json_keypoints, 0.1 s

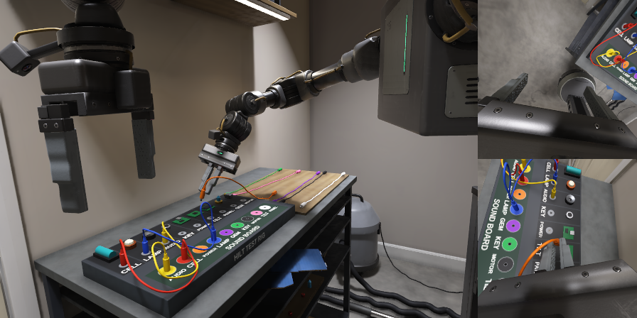R 587 -97 124, 32 54 -78, 94 -7 34, 10. L 490 401 284, 0 0 -100, 0 -100 0, 110. Base. Camera 276 676 364, 26 -95 -19, -97 -25 -5
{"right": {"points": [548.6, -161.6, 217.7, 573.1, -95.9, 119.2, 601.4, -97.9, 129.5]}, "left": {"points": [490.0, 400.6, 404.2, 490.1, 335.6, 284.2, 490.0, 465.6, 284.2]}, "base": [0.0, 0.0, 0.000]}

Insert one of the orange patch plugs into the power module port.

{"right": {"points": [550.0, -124.0, 208.7, 581.9, -61.1, 111.1, 600.2, -68.2, 114.6]}, "left": {"points": [489.9, 400.7, 404.3, 490.0, 335.7, 284.3, 489.9, 465.7, 284.3]}}
